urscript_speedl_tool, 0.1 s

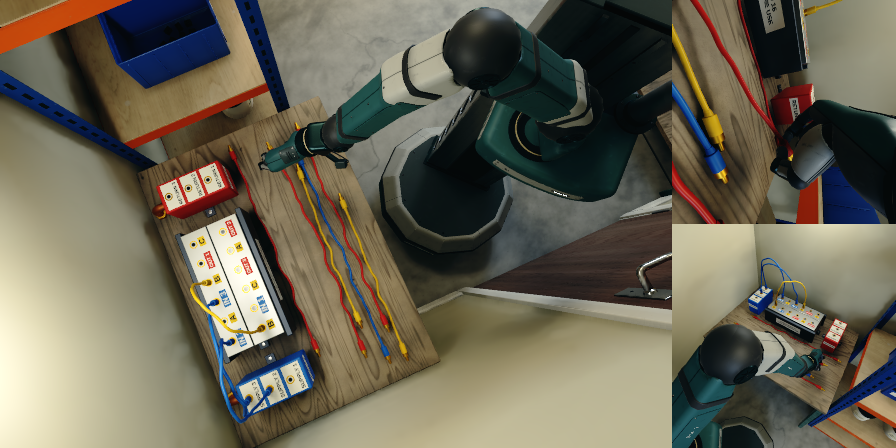R -169 975 297, -41 82 40, -81 -12 -58, 1, tips 17 35 106, 18 57 108, 6 45 62. Base. Camera 1032, -1 99 12, 100 1 0

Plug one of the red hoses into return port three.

speedl(in_tool([-0.018, 0.041, -0.046, -0.15, 0.38, 0.67]), a=5)
rq_move(255)
set_thumb([0.000, 0.000, 0.000])
set_index([0.000, 0.000, 0.000])
set_middle([0.000, 0.000, 0.000])
set_base([0.000, 0.000, 0.00])
